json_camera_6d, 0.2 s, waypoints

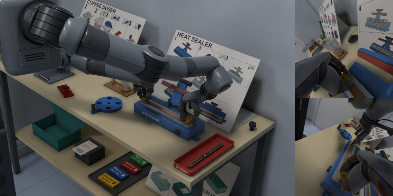R 158 78 1733, -2 87 49, -72 -35 60, 17, tips 16 30 123, 25 64 124, 6 62 123, -13 41 61. L -8 -6 1871, 0 87 49, 48 44 -76, 17, tips 16 -31 123, 25 -65 124, 6 -63 124, -13 -40 61. Base. Camera 1001, 2 -87 -50
{"right": {"position": [0.158, 0.078, 1.733], "rotation": [-0.693, 0.338, -0.636, -0.720, -0.349, 0.600], "gripper": 0.017, "thumb": [0.016, 0.030, 0.123], "index": [0.025, 0.064, 0.124], "middle": [0.006, 0.062, 0.123], "ring": [-0.013, 0.041, 0.061]}, "left": {"position": [-0.008, -0.006, 1.871], "rotation": [0.878, -0.233, 0.417, 0.478, 0.435, -0.763], "gripper": 0.017, "thumb": [0.016, -0.031, 0.123], "index": [0.025, -0.065, 0.124], "middle": [0.006, -0.063, 0.124], "ring": [-0.013, -0.040, 0.061]}, "base": [0.000, 0.000, 0.000]}

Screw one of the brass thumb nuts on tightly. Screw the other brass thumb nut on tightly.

{"right": {"position": [0.157, 0.078, 1.733], "rotation": [-0.895, 0.206, -0.395, -0.446, -0.446, 0.776], "gripper": 0.002, "thumb": [0.019, 0.050, 0.117], "index": [0.024, 0.056, 0.122], "middle": [0.006, 0.057, 0.121], "ring": [-0.013, 0.041, 0.059]}, "left": {"position": [-0.010, -0.006, 1.871], "rotation": [0.988, -0.073, 0.137, 0.155, 0.488, -0.859], "gripper": 0.002, "thumb": [0.019, -0.050, 0.117], "index": [0.024, -0.056, 0.122], "middle": [0.006, -0.056, 0.121], "ring": [-0.013, -0.041, 0.058]}, "base": [0.000, 0.000, 0.000]}
